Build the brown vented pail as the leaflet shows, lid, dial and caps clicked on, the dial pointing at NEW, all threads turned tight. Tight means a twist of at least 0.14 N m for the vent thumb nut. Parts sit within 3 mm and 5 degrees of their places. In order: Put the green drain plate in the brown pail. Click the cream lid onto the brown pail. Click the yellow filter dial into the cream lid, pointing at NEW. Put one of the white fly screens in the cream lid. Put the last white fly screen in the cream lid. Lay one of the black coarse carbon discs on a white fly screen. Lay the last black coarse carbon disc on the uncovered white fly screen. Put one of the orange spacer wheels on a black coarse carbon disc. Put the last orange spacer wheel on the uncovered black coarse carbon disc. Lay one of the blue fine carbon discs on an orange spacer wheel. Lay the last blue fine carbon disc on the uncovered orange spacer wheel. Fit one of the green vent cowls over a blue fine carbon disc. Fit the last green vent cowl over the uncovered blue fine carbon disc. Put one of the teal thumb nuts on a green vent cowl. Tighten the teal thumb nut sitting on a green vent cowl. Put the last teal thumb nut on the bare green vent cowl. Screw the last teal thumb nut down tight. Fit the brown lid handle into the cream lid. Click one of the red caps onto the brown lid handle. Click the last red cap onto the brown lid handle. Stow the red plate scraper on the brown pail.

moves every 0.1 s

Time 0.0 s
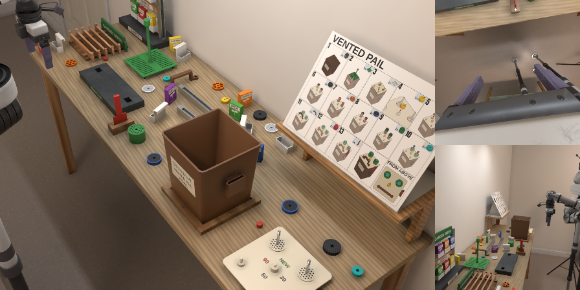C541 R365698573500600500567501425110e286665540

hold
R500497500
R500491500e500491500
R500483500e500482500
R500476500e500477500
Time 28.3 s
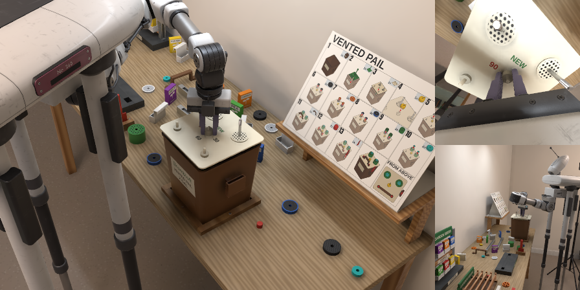C541 R496715511500600500600500495021e450656588

hold
R500500500
R500502500500500499500
R499504499
R499504500
R500504500
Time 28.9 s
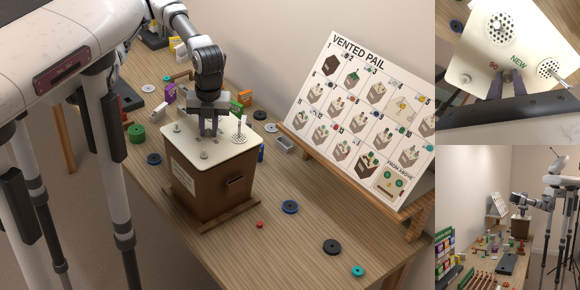C541 R495717511501600500600499495021e450656588

R501503500
R500502500
hold
hold
hold
R500503500
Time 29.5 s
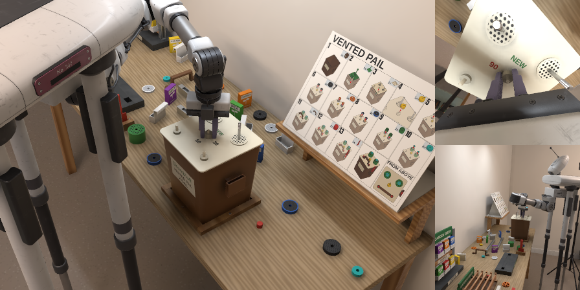C541 R495718511501600500600499495021e450657588

R500507499
R500509500
R500512500
R500513500
R500514500
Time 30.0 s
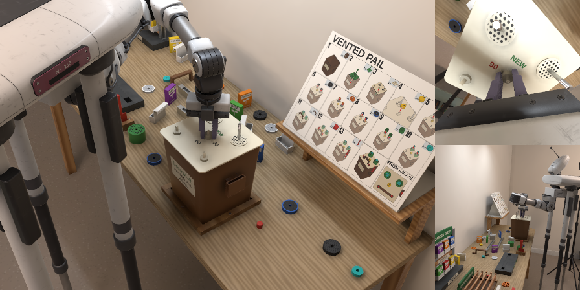C541 R495718510501600500600499495021e450657588

hold
hold
R500509500
R500505500
R500502500
R500500500
R500499500
R500498500
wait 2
R500499500
hold
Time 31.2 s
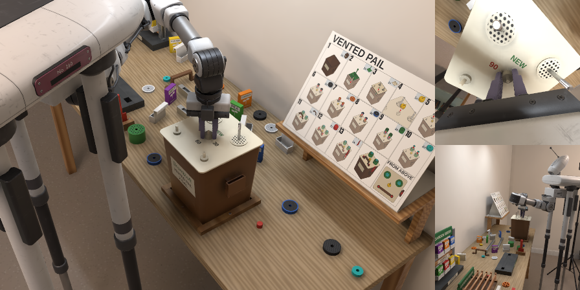C541 R495718510501600500600499495021e450657588

hold
hold
R500500500500500500511
hold
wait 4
R500496500
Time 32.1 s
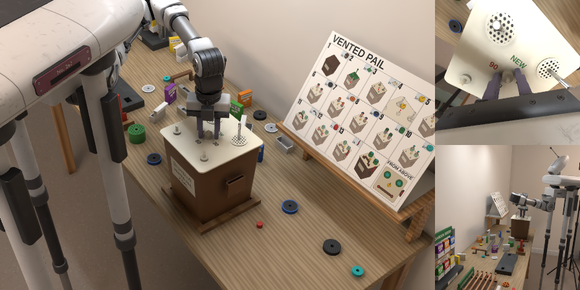C541 R495718511501600500600499495032e450657588

R500486500
R500475501
R500463502
R501459506
R502465516500501500500
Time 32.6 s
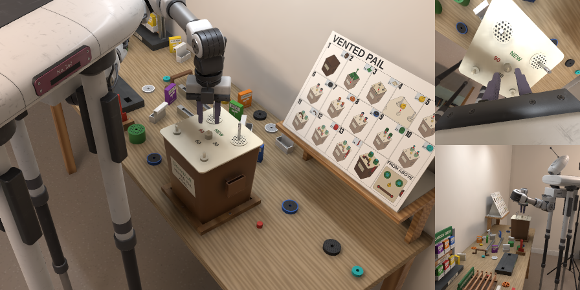C541 R496703512501600500600499495032e447651587

R503476529500503500500
R505488545500506500500
R506497555500507500500e460513511
R506501560500508500500e457505507
R507504562500510500503e462506505
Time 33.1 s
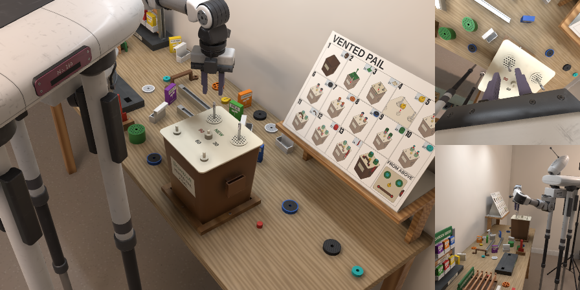C541 R498697536501600499599499485032e429654592

R507508562501511500500e466501502
R507515560501511500505e473504501
R506523557501510500500
R506530554500510500500
R506534553501511500500
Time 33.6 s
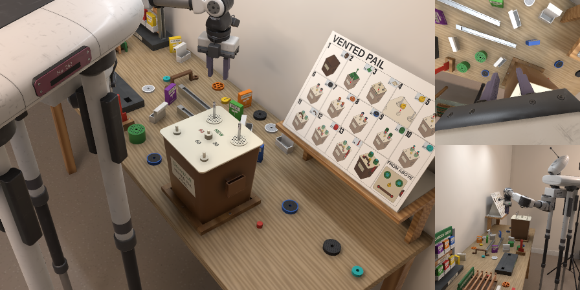C541 R500706567500600499594499466037e415661593

R506535552501511500503
R506535551501511500500
R507535551501511499500
R507536552501510499500
R507536552501510500504
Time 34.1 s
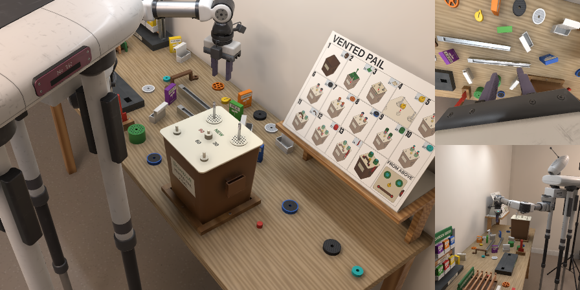C541 R503725595500600499585499448040e413672594

R507536551501510500500
R507535551501509500500
R506536551501508500500
R507535550501508499500
R507535548501507499500
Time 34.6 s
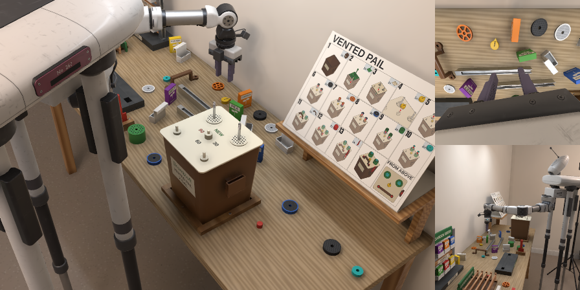C541 R505743623500600499576499434044e421680594

R506533540501506500500
R504530526
R503524513
R502517504
R502511500
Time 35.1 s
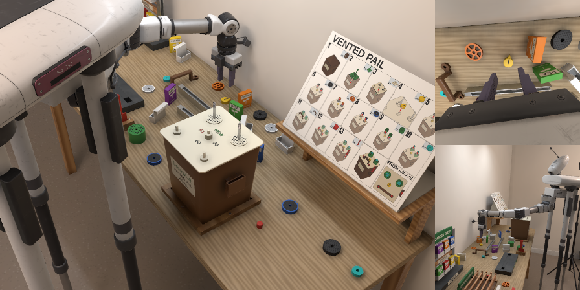C541 R506757636500600499572500431044e429687593

R502507500
R501503500
R500501500
hold
hold
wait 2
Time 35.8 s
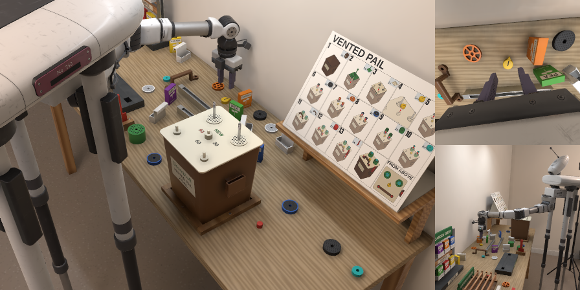C541 R506759636500600500572500431044e429688593

R500512499500502500500
R499524498501504500500
R499535499
R499538499500502499500
R500532499
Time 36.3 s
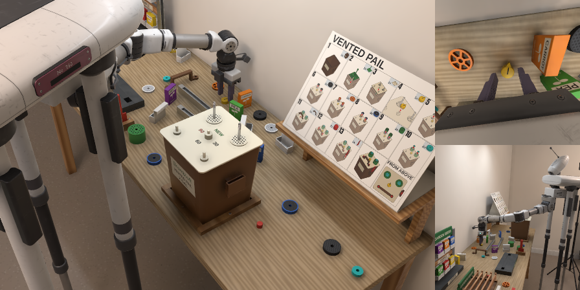C541 R506774635500600500569500427044e430694592

R500521500500500500500
R500510500
hold
hold
R500500500500500500460
R500500500500500500460
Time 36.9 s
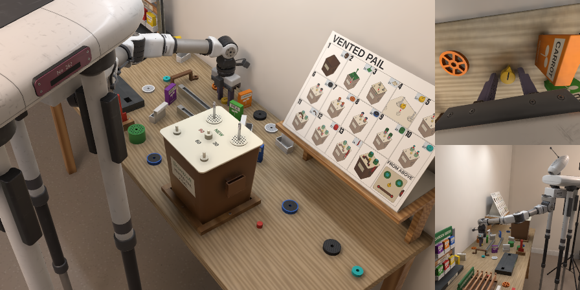C541 R506778635500600500569500428044e431697591

R500500500500500500460
R500500500500500500464
hold
hold
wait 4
R500490500
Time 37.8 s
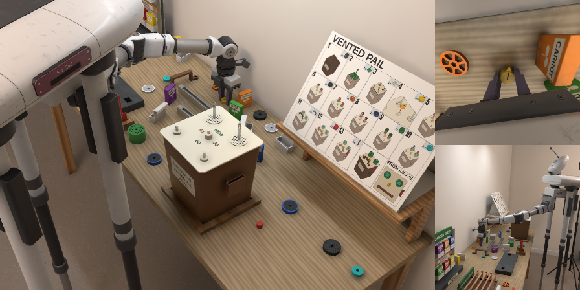C541 R506778635500600500569500428029e431697591

R500477500
R500461499
R500450497e490479505
R499446489
R498447477499499500500
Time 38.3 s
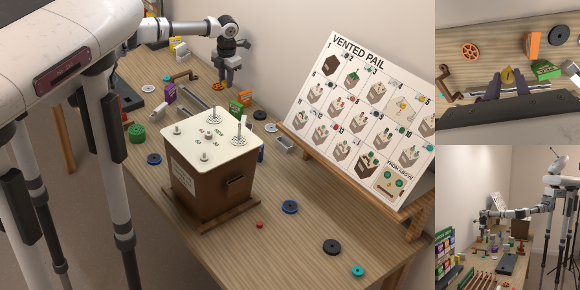C541 R506754632500600501569500428029e426687593

R496452464499498500500
R495458453499498500500
R495462448500497500500
R494464447499496501500
R494464447499496501500
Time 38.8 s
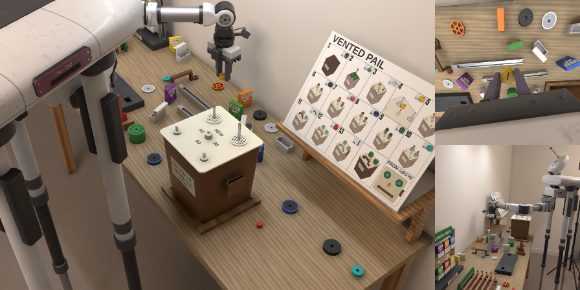C541 R503732606500600501573501432029e415675594

R495464447499497500500e492484499
R495463447499497500500e497485499
R495463447499496500500
R495463447499495500500
R495464446499496500500
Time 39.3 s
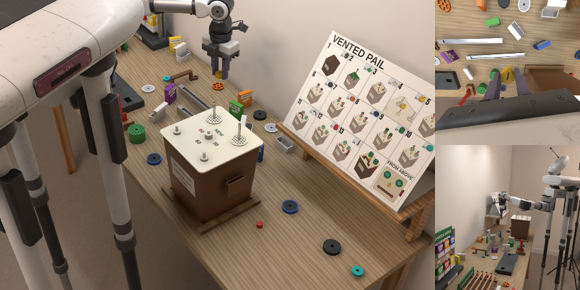C541 R501712578501600501578500437029e413666594

R495464446499496501500
R495466445499496501500
R495473442499496500500
R494481439499496500500
R494489437499496500500
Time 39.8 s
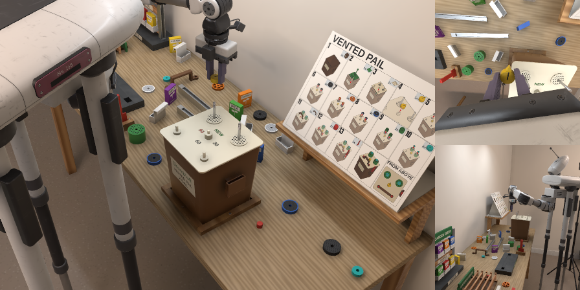C541 R498698547500600501582501443029e421653592

R494496436499496500500
R494500435498496500500
R494501437498496500500
R495504445499497500500
R497508456
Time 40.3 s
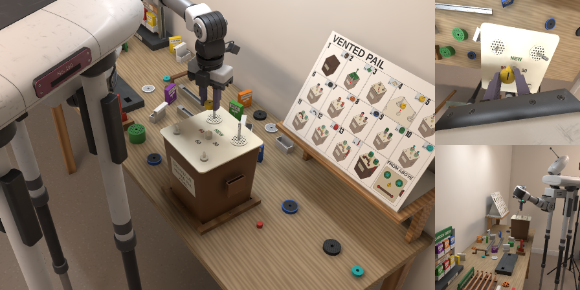C541 R496699516500600501585500448029e439643587

R498516472499499500500
R499521486
R500519495
R501513499
R500507500
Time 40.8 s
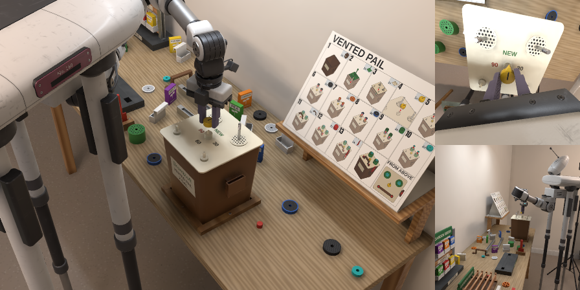C541 R496707511500600500586500449029e446644585

R500504500
hold
hold
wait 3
R500505499
R500509499
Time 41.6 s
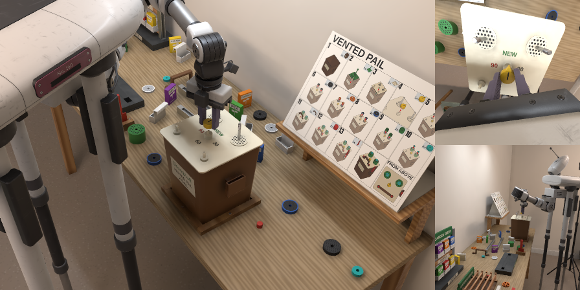C541 R496709510500600500586500449029e447645585

R500509499
R500507500
R500506500
R500506500
R500506500
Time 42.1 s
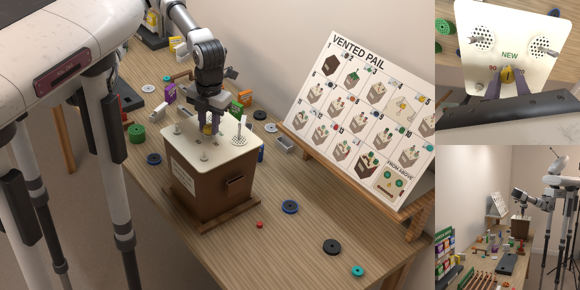C541 R496713510500600500586500449029e448646585

R500505500
hold
R500501500
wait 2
R500503500
R500507500
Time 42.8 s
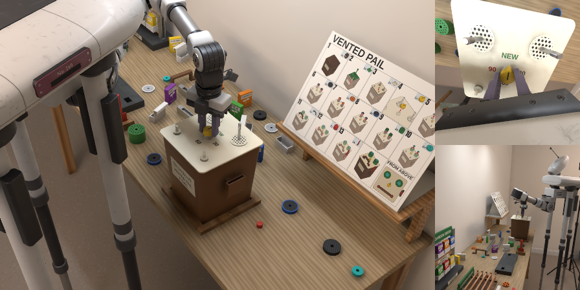C541 R496714510501600500586500449029e448647585

R500509500
R500511500
R500512500
R500512500
hold
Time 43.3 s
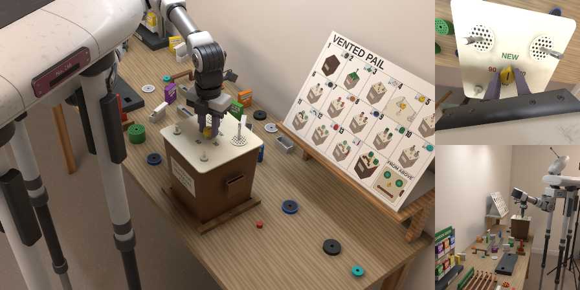C541 R496715510501600501586500449029e448647586

R500512500
hold
hold
R500508500
R500505500
R500502500
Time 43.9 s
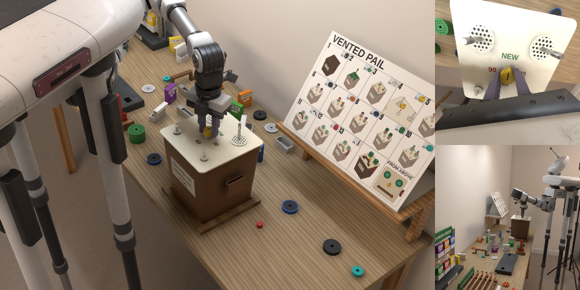C541 R496715510501600500586500448029e448647586

R500500500
R500499500
hold
hold
R500499500500500501511
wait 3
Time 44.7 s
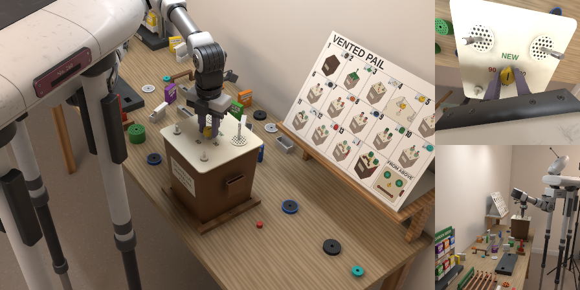C541 R496715510500600500586500448034e448647586

hold
R500500500500500500500
R500495500
R500486500
R499475501
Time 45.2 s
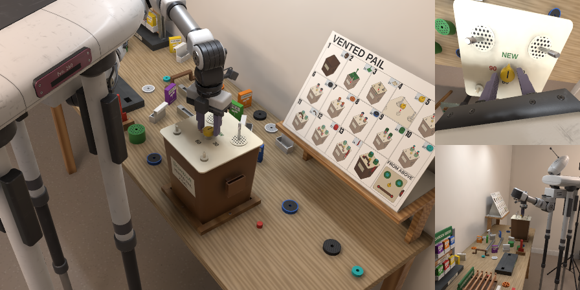C541 R496712510500600500586500448040e447646585

R499467502
R496468509
R492474519
R487484532500499500500
R481493545500498500500
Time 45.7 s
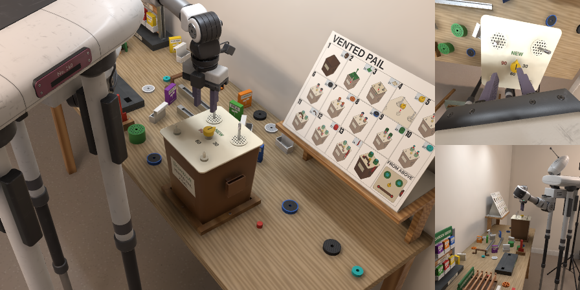C541 R492697518500600500586500449040e435644588

R477500553500498500500
R476503556500498500500
R476507556500498501503
R477512556500498501500e439516495
R477518554501498500506e440507488
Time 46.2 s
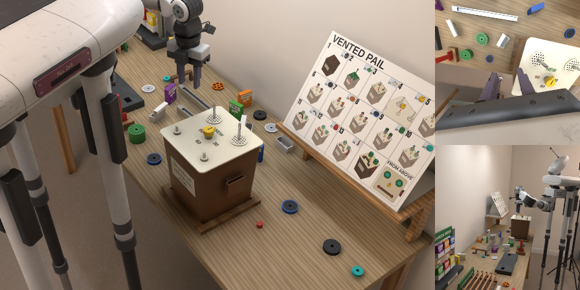C541 R479700547500600499588499452040e401657590

R477522553501497500500e447513487
R478525552501497500500e456523488
R479526552500497500500e463523487
R478527552501497501505e468521487
R478527552501497501500
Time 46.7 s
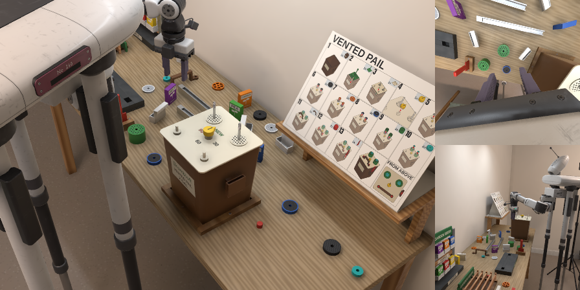C541 R466713575500600499590500457051e378667583

R478526552501498500500
R478526552501498500500
R479527552501497500505
R479527552500497500500
R479527552500497500500
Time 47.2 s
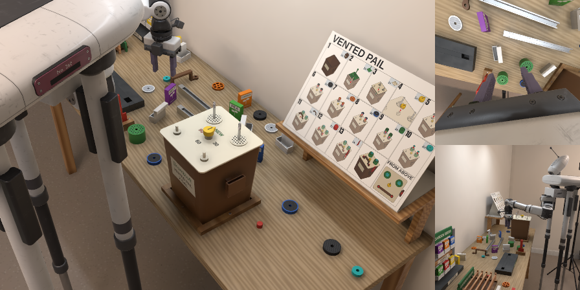C541 R453727603500600499592499462056e368676577

R479527552501498501500
R479526552501498501504
R479526552501498500500
R479527552501498500500
R479527552501498500500
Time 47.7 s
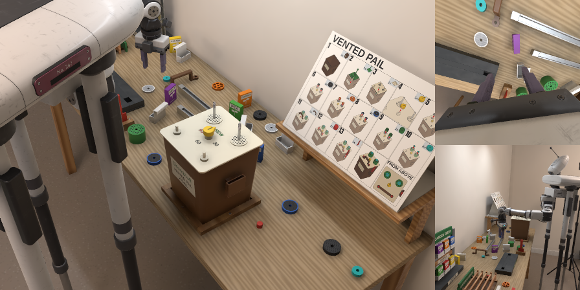C541 R441741630500600499594500465060e369681578

R481527551501498500500
R482526548501498500500
R486526538
R491525524e512514505
R497520512
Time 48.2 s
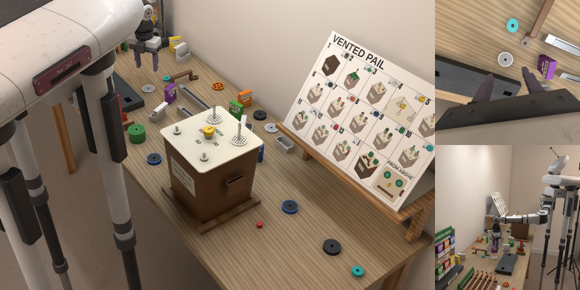C541 R431754651500600499595500468060e376687582

R501515505
R501509502
R501506500
hold
hold
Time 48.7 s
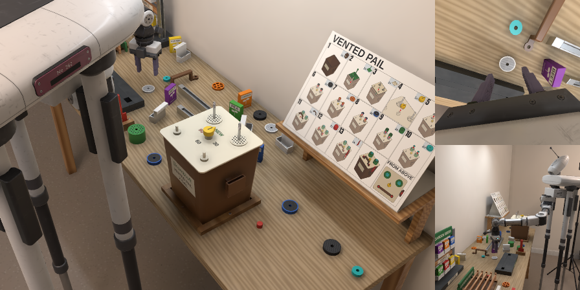C541 R431759652500600499595500468060e378690582

hold
R500501500
hold
hold
hold
R500507499500499500500
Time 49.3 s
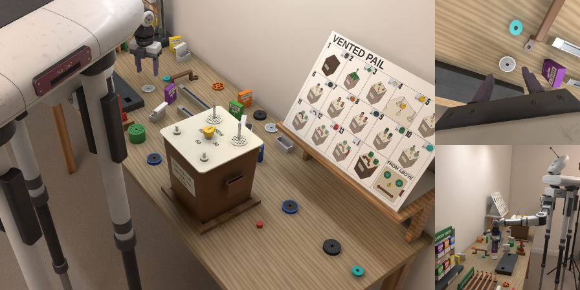C541 R431760652500600500595500468060e378690582

R499515499
R498525499
R499530499501500500500
R499531499
R500526499
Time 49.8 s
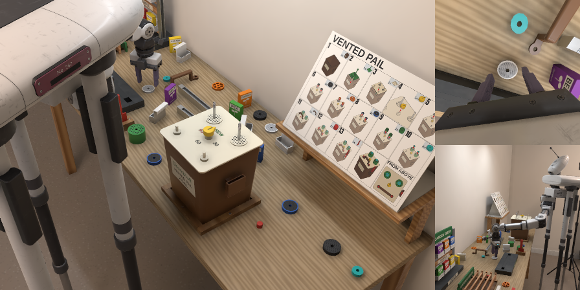C541 R430772652500600500595500468060e379696581

R500519500
R500513500
R500507500
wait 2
R500501500500500500486
hold
